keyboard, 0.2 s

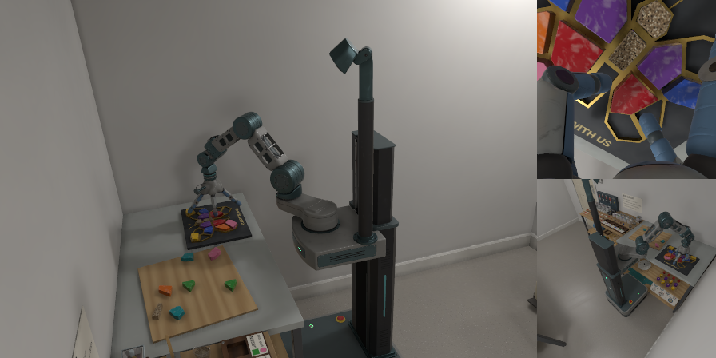R -336 983 1898, 0 100 0, -17 0 98, 53, tips 0 -35 158, 117 0 144, 0 36 158, -117 0 144. Base. Camera 1042, -3 41 91, 100 8 0

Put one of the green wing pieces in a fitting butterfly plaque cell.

> a4 r5 s36 q8 index 2 0 -2 ring -2 0 -2
